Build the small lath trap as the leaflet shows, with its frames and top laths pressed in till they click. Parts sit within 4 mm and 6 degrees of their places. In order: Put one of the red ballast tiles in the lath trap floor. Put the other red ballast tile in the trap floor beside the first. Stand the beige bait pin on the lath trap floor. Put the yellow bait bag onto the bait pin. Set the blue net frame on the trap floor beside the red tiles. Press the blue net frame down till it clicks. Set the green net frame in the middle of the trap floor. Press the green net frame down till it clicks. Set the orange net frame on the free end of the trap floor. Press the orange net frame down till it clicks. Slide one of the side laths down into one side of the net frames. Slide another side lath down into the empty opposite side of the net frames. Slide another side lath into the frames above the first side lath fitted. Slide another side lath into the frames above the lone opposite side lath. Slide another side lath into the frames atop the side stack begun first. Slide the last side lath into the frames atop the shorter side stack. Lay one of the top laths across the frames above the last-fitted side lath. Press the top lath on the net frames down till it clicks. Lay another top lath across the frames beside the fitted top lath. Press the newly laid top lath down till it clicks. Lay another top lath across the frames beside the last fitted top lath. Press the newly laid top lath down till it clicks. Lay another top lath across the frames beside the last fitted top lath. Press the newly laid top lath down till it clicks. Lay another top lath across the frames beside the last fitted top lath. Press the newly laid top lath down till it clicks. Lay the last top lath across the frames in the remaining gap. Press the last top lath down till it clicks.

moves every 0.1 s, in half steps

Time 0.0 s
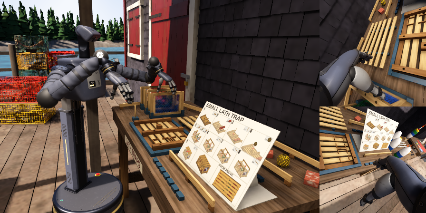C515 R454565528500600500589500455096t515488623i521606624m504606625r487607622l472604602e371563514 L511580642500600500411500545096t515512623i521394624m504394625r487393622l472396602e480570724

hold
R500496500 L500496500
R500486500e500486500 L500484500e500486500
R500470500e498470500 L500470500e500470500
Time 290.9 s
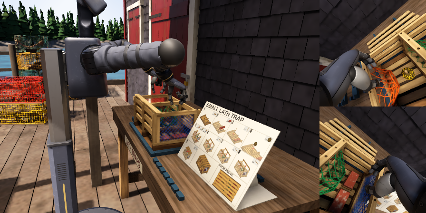C515 R526572544500600500594500534034t515522624i524571625m506571625r490540566l478539560e510506455 L501572609497600498406497466034t515478624i524429625m506429625r490460566l479461560e436506669

B562500501
B561500500
B557500500
B550500500
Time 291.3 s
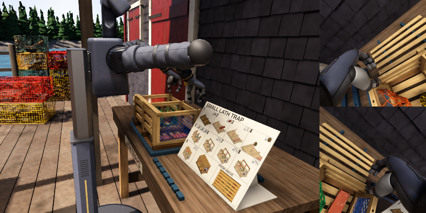C515 R551573553500600500594500534034t515522624i524571625m506571625r490540566l478539560e535506465 L526572618497600498406496466034t515478624i524429625m506429625r490460566l479461560e461506679

B541500500
B531500500
B519500500
B508500500
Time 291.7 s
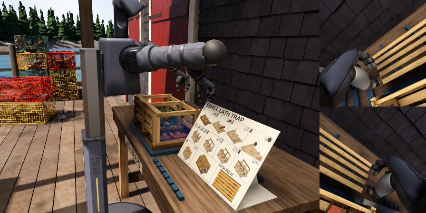C515 R562573557500600500594500534034t515522624i524571625m506571625r490540566l478539560e548506470 L538572622497600498406496466034t515478624i524429625m506429625r490460566l479461560e474506684

hold
hold
hold
hold
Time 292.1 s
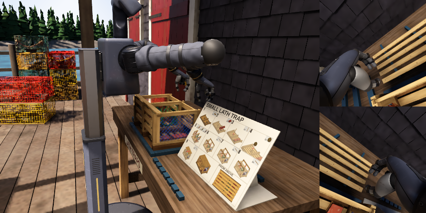C515 R561572557500600500594500534034t515522624i524571625m506571625r490540566l478539560e548506470 L536572622497600498406497466034t515478624i524429625m506429625r490460566l479461560e475506684

hold
R524520509 L524520509
R546538515499500502500 L548538516
R562552521 L564552522
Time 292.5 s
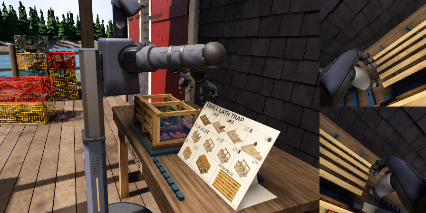C515 R568578559499600499594501534034t515522624i524571625m506571625r490540566l478539560e550508472 L543577624497600498406497466034t515478624i524429625m506429625r490460566l479461560e477509683

R574558526499500502500e516524532 L574558526499500502500e529526485
R577562527499500502500e516524538 L579562528e535526481
R575560528e517526541 L577560527e534528478
R573560527499500502500e516530542 L573560527500500500500
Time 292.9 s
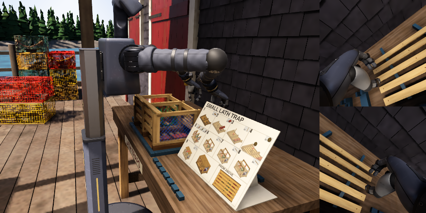C515 R584591565498600498594503534034t515522624i524571625m506571625r490540566l478539560e553514480 L561591630496600498406495466034t515478624i524429625m506429625r490460566l479461560e484515679

R574560526e513532545 L573560527e520518486
R572564525e513534552 L574564526e535540470
R571566527502500501500 L574566524500500500500e537548465
R566568525 L569570522e539546459
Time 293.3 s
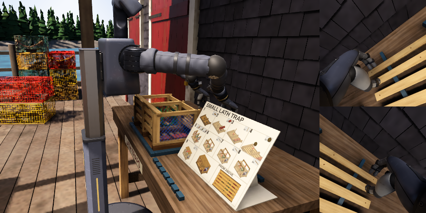C515 R600606571496600498594504534034t515522624i524571625m506571625r490540566l478539560e556521491 L577605636495600497406494466034t515478624i524429625m506429625r490460566l479461560e492523672

R559570520499500502500 L561570521e535544458
R540560513 L541562515
R522546508 L522548508
R507524505 L507526503
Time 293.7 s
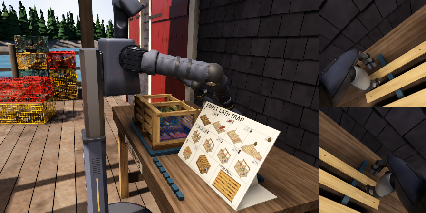C515 R608618573495600498594506534034t515522624i524571625m506571625r490540566l478539560e556530501 L584618638495600497406494466034t515478624i524429625m506429625r490460566l479461560e498532664

R501506503
L500498500
R498500499
R498502499 L500502500
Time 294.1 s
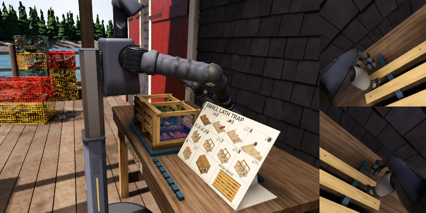C515 R608618573495600498594505534034t515522624i524571625m506571625r490540566l478539560e556531501 L584618638495600497406495466034t515478624i524429625m506429625r490460566l479461560e498533664

R500516500 L500516500
R498530499 L500530500
R498530499 L501530498499500502500
R501524498 L501524498
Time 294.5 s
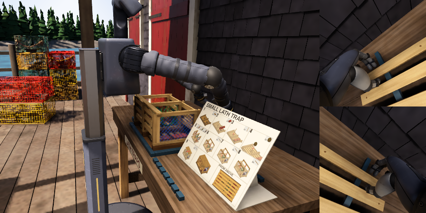C515 R608624573495600498594505534034t515522624i524571625m506571625r490540566l478539560e556534502 L585624638494600497406494466034t515478624i524429625m506429625r490460566l479461560e499536662

R500514500
L499504502
hold
Rt500504500i500495500m500496500 L498500499t500495500i500503500m500504500
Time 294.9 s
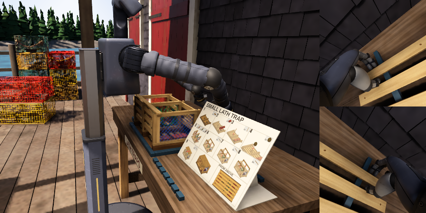C515 R608625573495600498594505534033t515522624i524571625m506571625r490540566l478539560e556535503 L585625638495600497406494466033t515478624i524430625m506429625r490460566l479461560e499537661

Rt500505500m500495500 Lt500494500i500504500
Ri500494500m500495500 Lm500505500
Rt500504500i500494500m500495500 Lt500496500i500504500m500505500
Rt500499500i500494500m500495500 Lt500501500i500504500m500505500
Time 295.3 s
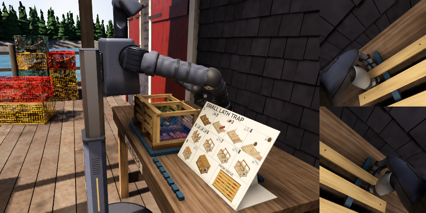C515 R608625573495600498594505534024t515526625i524565626m506565625r490540566l478539560e556535503 L584625638495600497406494466024t515473625i524434625m506434626r490460566l479461560e499537661

Rt500501500i500498500m500499500 Li500504500m500499500
Rt501510498i499497499m500498499r500500499l501500499 Lt500494499i500501500m500502499
Rt501519495i499494498m500496498r500500497l501500497 Lt501484496i499502499m500504498r500500498l500500498
Rt502522493i498491496m500492496 Lt502478494i499506498m499509497r500500497
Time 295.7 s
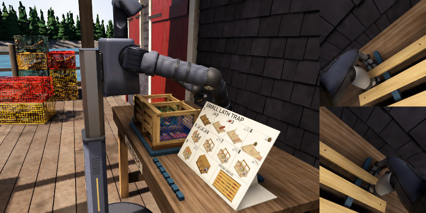C515 R608625573495600498594505534021t515528624i524564626m506565625r490540564l479539558e556535503 L584625638495600497406494466022t515471624i523434625m507435625r490460565l479461559e499537661

Ri498490496r500500497l501500497 Lt502480494i499509497m499510496l501500497
Rt502520494i498488496m499490496r500500497l500500498 Li499510497m499511496r500500497
Rl500500498 Lm500511496r500500497l501499498
Rr500500497l500500498 Lr500500497l500500498
Lr500500497l500500498
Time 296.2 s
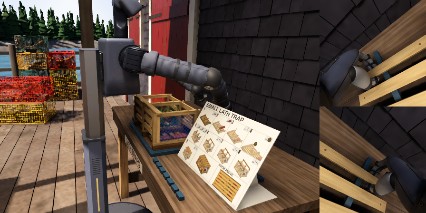C515 R608625573495600498594505534021t515529624i524564625m506564625r490540560l479539555e556535503 L584625638495600497406494466021t515471624i524435625m506435625r490460561l479460555e499537661

Rr500501497l500501498
R500496500 L500496500r500499497l500499498
R496474499 L496474499
R489450496r500501498l500501498 L489450496e489464524
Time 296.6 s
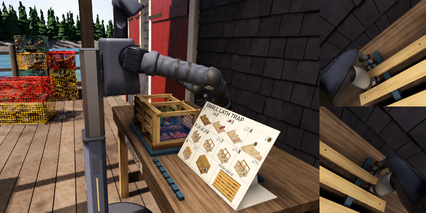C515 R608623573495600498594505534021t515529624i524564625m506564625r490541558l479540553e556534502 L584623638494600497406494466021t515471624i524435625m507435625r491459558l479460553e498536662

R468434488e504454461 L466434487r499499499l500499498e482452536
R446428480e502450449 L445430481e468450546
R436426476t501520494r499502499e498452444 L436426478e464452544
R436426476e494456447 L436426478r500499499e464454540
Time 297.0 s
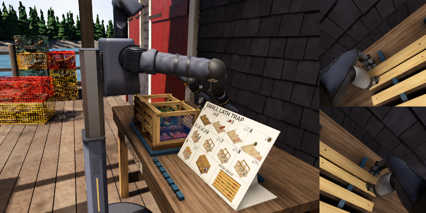C515 R598608570496600498594505534021t515529624i524564625m506564625r490542556l478541551e556524491 L574608635495600497406494466021t515471624i524435625m507435625r490458557l478459551e493525671

R438426477e491456450 L438426479e466458534
R438428477e490458453 L438426479e467456530
R436428476e486460456 L438426479e469458527
R436426476e485462460 L436428476e470462523
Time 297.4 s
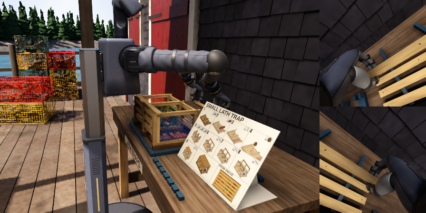C515 R584592565496600498594504534021t515528624i524564625m506564625r490543556l478541551e554515481 L561591630495600497406495466021t515471624i524435625m507435625r490458556l478459551e485516678

R438426477e486462463 L438428479e467462520
R439430479e485464467 L441430480e474462514
R447438482e485470473 L447438482e475466514
R455446483e487472478 L452446484e477470511
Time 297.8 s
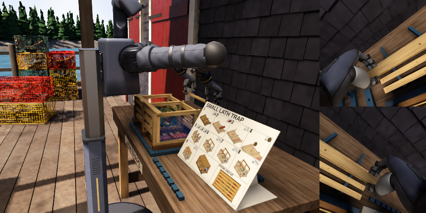C515 R571576560496600498594504534021t515528624i524564625m506564625r490543556l478541551e550507474 L547576625495600497406494466021t515471624i524435625m507435625r490458556l478459551e478508682

R463456486 L463454486
R470464489 L470464489
R478474492 L478474492
R485482494 L485482494
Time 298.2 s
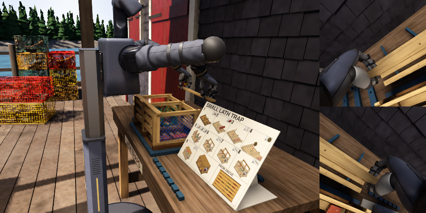C515 R564568558496600498594505534021t515528624i524564625m506564625r490543556l478541551e548503470 L540568623495600497406494466021t516471624i524435625m507435625r490458556l478459551e475504683

R493492497
L498498499500500500500
hold
hold
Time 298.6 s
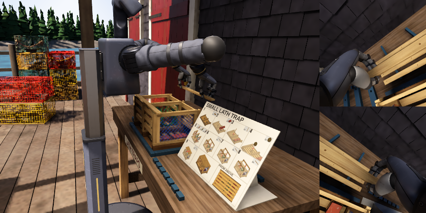C515 R563567557495600498594505534021t515528624i524564625m506564625r490543556l478541551e548503470 L539567622495600497406494466021t515471624i524435625m507435625r490458556l478459551e475503683

B499500500
B493500500
B481500500
B468500500
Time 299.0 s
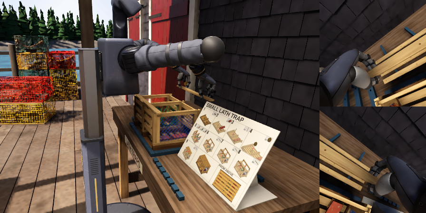C515 R561568557495600498594506534021t515528624i524564625m506564625r490543556l478541551e544503469 L537568622494600497406493466021t515471624i524435625m507435625r490458556l478459551e472503682

B457500500
R487492495 B448500500
B441500499
B439500499
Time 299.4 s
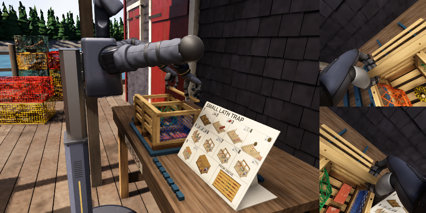C515 R539567548495600498594505534021t515528624i524564625m506564625r490543556l478541551e524503461 L515567613495600497406494466021t515471624i524435625m507435625r490458556l478459551e451503674

B440500500
B443500500
B449500500
B459500500
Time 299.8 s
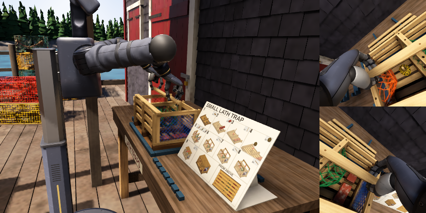C515 R515567539496600498594505534021t515528624i524564625m506564625r490543556l478541551e500503452 L491567604495600497406494466021t515471624i524435625m507435625r490458556l478459551e427503666

B471500500
B484500500
hold
hold
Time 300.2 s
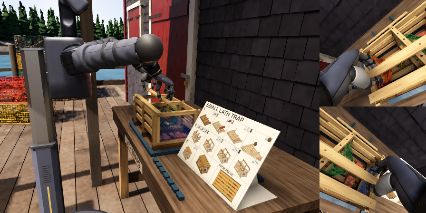C515 R507567536496600498594505534021t515528624i524564625m506564625r490543556l478541551e492503449 L483567601495600497406495466021t515471624i524435625m507435625r490458556l478459551e420503663

hold
hold
hold
hold
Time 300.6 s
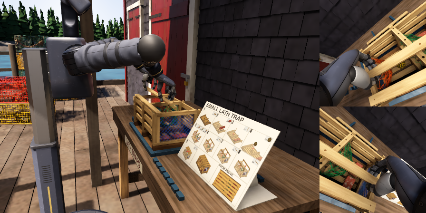C515 R508567537495600498594505534021t515528624i524564625m506564625r490543556l478541551e493503449 L484567602495600497406494466021t515471624i524435625m507435625r490458556l478459551e420503663

hold
hold
hold
hold
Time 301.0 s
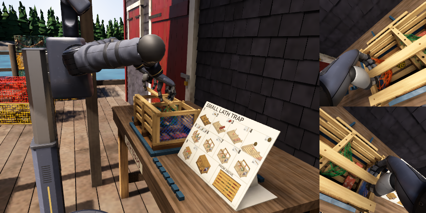C515 R508567537495600498594505534021t515528624i524564625m506564625r490543556l478541551e493503449 L484567602495600497406494466021t515471624i524435625m507435625r490458556l478459551e420503663

R489510496501500498500 L489510496501500498500
R479522494501500496500 L479522494501500496500
R481526495 L481526495
R489524496 L489524496
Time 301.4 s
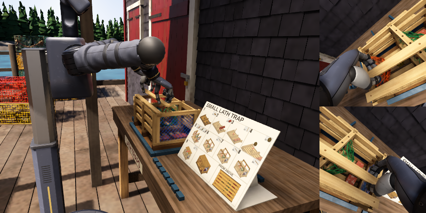C515 R505571536497600499594503534021t515528624i524564625m506564625r490543556l478541551e493505449 L481571601497600498406496467021t515471624i524435625m507435625r490458556l478459551e420506663

R494518498 L494518498
R498514499 L498512499
hold
hold
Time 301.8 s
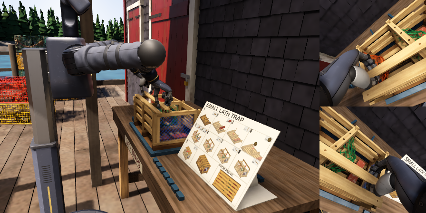C515 R504574536497600499594504534021t515528624i524564625m506564625r490543556l478541551e493507449 L481574601496600498406496466021t515471624i524435625m507435625r490458556l478459551e420507663

L500500500
hold
R500500500
R500502500501500498500 L500502500501500498500
R500506500 L497506501
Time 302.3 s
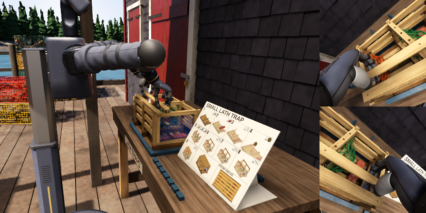C515 R504574536497600499594503534021t515528624i524564625m506564625r490543556l478541551e493507449 L481574601497600498406496467021t515471624i524435625m507435625r490458556l478459551e420508663

R500508500 L497508501
R500510500 L500508500t500481494r500499500
R500510500 L500510500
R500510500 L500510500
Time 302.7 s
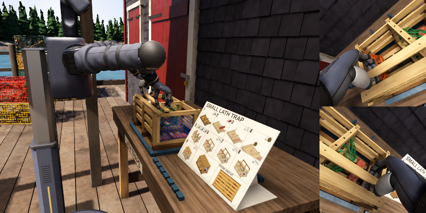C515 R504576536498600499594503534021t515528624i524564625m506564625r490543556l478541551e493508450 L481576601497600498406497466021t515471624i524435625m507435625r490457556l478459551e420509663

hold
hold
hold
hold
R500504500 L500506500
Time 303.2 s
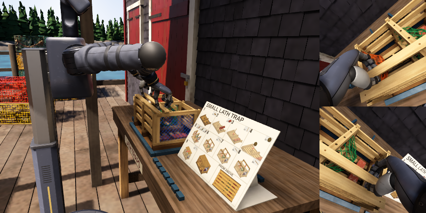C515 R504577536498600499594503534021t515528624i524564625m506564625r490543556l478541551e494509450 L481577601497600498406497466021t515471624i524435625m507435625r490457556l478459551e420509663

R500510500t501514496i499492498m500493497 L500510500t500487496i499506498m499507497
R498508499t500505499i500497499m500498499 Lt500496499i500502499m500503499
Rt500499500i500501500m500501500 L500502500t500501500i500499500m500499500
Rt500498500i500502500m500502500 Lt500502500i500498500m500498500
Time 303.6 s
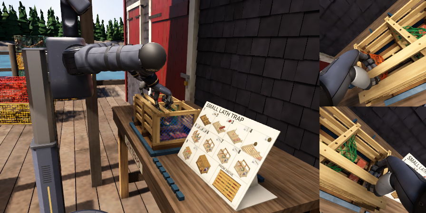C515 R504578536498600499594503534022t515528624i524565626m506565625r490543556l478541551e494509450 L481578601497600498406497466023t515472624i524434625m506435625r490457556l478459551e421510663

Rt500496500i500503500m500503500 Lt500503500i500497500m500497500
hold
Li500499500
R498500499t500495500 Lt500503500
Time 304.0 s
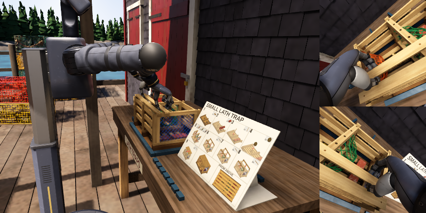C515 R504578536498600499594503534026t515527624i524568626m506568625r490543556l478541551e494509450 L481578601497600498406496466026t515473624i524432625m506432625r490457556l478459551e421510663

R498498499 L496498499t500503500
R498484499t500494501 L496484499t500504500
R496472499t500496501i500495500m500496500r500497510l501498509e495480496 L498472499501500498500t500503501i500503501m500504500r500503510l501502509e498480499
R494474498501500496500t500499501i500494500m500495500 L496474499501500496500m500505500
